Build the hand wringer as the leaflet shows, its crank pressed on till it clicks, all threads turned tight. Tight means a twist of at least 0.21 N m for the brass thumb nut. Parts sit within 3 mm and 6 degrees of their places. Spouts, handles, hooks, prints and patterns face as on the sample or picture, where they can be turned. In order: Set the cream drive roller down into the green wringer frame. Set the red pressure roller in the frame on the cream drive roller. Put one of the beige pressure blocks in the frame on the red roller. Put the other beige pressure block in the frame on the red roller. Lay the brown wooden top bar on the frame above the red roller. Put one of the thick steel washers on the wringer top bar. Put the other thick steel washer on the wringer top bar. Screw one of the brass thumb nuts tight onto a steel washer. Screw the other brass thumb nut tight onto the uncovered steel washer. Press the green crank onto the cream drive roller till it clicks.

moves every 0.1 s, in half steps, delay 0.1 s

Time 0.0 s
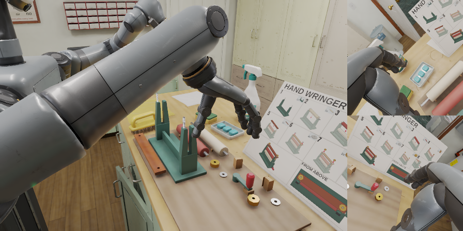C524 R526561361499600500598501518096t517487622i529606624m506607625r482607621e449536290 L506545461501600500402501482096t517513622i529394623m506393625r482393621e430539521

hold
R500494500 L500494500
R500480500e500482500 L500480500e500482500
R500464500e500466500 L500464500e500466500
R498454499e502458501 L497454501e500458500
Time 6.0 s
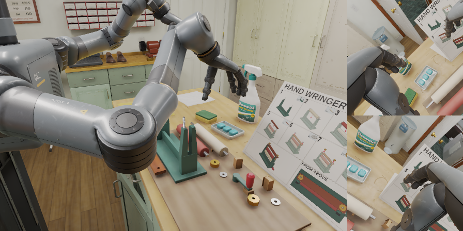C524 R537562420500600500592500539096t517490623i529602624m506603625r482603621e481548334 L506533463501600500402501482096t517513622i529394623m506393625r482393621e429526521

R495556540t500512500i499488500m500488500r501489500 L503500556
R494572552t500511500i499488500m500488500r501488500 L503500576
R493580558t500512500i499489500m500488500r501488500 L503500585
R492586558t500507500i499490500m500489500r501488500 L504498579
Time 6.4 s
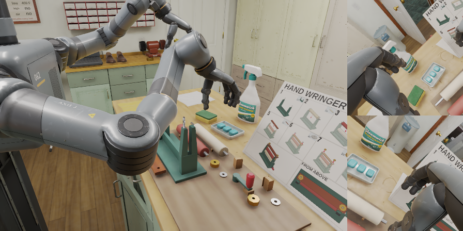C524 R536575430500600500592500539064t517506624i527586625m506587625r484587621e480553339 L507533476501600500402500482096t517513622i529394623m506393625r482393621e422527525

R492586558500500500500t500505500i500495500m500495500r500495500 L503498565
R492584558t500504500i500496500m500496500r500496500e494526543 L503500543
R492582556e494522543 L502500525
R494576552t500499500i500499500m500499500 L501500512
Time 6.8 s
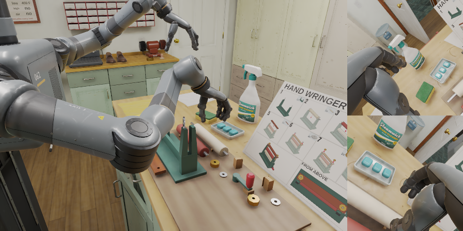C524 R534594443499600499592501539049t517513624i526578625m506579625r485579621e479560348 L508533488501600499402500482096t517513622i529394623m506393625r482393621e415527528

R495566544t500506500i500496500m500498500
R495544531t500502500i500500499m500499500
R496526518t500504500i500498500m500498500
R499512508t499500500i500502500m500501500
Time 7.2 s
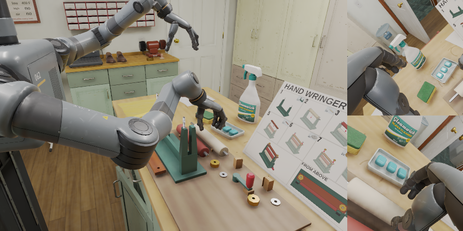C524 R533606451500600500592501539044t517516624i526576624m506577625r485578621e477564357 L508533489501600500402501482096t517513622i529394623m506393625r482393621e414527528

Rm500501500
Rt500499500
hold
R500500500
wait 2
R498506499
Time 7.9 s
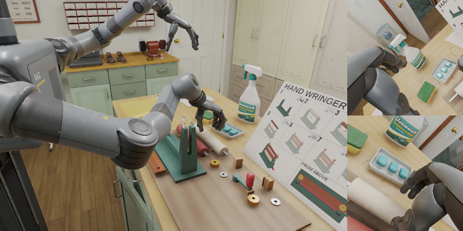C524 R533607451500600500592500539046t517516624i526578625m506578625r485578621e477565358 L508533489501600500402501482096t517513622i529394623m506393625r482393621e414527528

R499516497
R500528496497500501500
R501536494
R500536496
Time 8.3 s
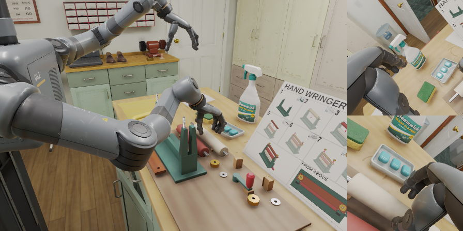C524 R533613451499600499592501539046t517516624i526578625m506578625r485578621e476567358 L508533489501600500402501482096t517513622i529394623m506393625r482393621e414527528

R501528498
R500520500
R501516498
R500510500
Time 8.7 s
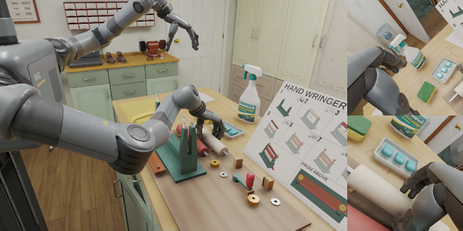C524 R533618450499600499592501539046t517516624i526578625m506578625r485578621e475569358 L508533489501600500402501482096t517513622i529394623m506393625r482393621e414527528

hold
R498500499
hold
Rt500503500i500497500m500497500r500497500
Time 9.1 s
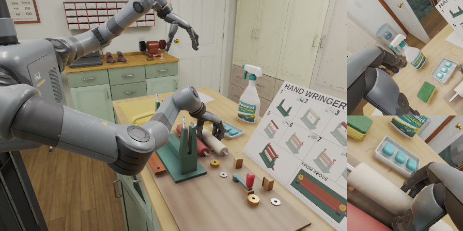C524 R533618450499600499592501539046t517516624i526578625m506578625r485578621e475569358 L508533489501600500402501482096t517513622i529394623m506393625r482393621e414527528

Rt500505500i500495500m500495500r500495500
Rt500505500m500495500r500495500
Rt500505500i500498500m500495500r500495500
Rt500507499i500496499m500498499r500499500
